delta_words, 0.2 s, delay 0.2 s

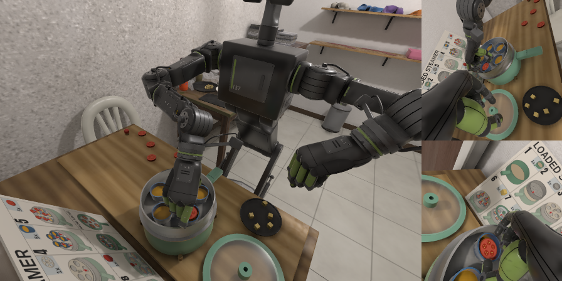R -21 428 280, 0 100 -1, -18 -1 -98, 28, tips 17 18 106, 16 78 108, 6 44 74, -10 41 65, -22 40 59. L 227 311 286, -1 100 -1, 99 1 -12, 9, tips 15 -29 124, 15 -64 125, 6 -43 75, -10 -40 66, -21 -39 59. Base. Camera 1378, 5 59 81, 100 -8 0

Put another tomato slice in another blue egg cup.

R left 9 up 27 away 38 ccw 3 close 2t499499500i500497499m500500501r500499502l501500500 L near 1 close 1t500500500i499500500m500500500r500500500l500500500 B500500500
